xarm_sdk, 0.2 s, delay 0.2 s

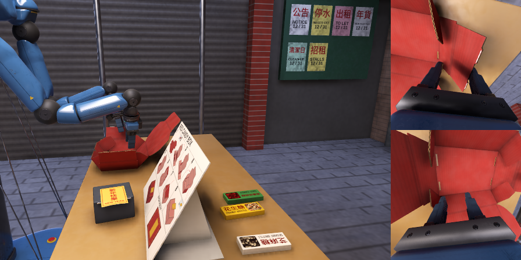R 553 -102 118, -9 31 -95, -21 92 32, 44. L 499 183 111, 20 -6 -98, -1 100 -7, 64. Base. Camera 606 -1352 502, 19 95 -26, 98 -19 1
right.set_servo_cartesian([553.5, -102.3, 118.4, 161.1, -1.0, -167.1])
right.set_gripper_position(397)
left.set_servo_cartesian([498.8, 182.9, 111.5, -176.0, 11.7, -178.5])
left.set_gripper_position(582)
base.move(0.0, 0.0, 0.0)

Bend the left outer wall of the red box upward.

right.set_servo_cartesian([594.3, -155.5, 127.7, 162.7, -9.1, -158.1])
left.set_servo_cartesian([498.4, 182.5, 111.4, -176.0, 11.7, -178.5])
left.set_gripper_position(581)
